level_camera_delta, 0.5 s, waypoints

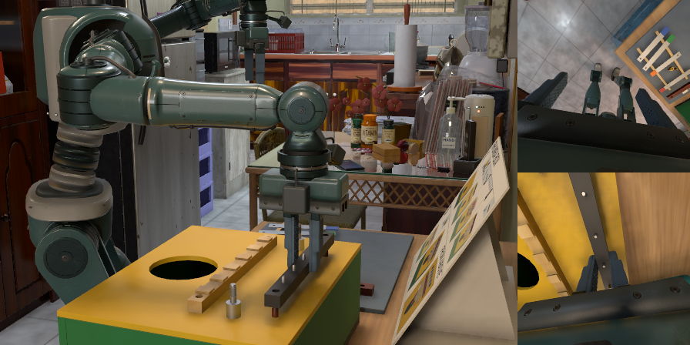R 58 325 886, 0 100 0, 94 0 -35, 19. L -12 149 1694, 0 100 0, 22 0 -98, 110. Base. Camera 498, 0 22 98, 100 1 0

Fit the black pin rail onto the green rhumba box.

R500508501500501500492 L500500500 B500500500
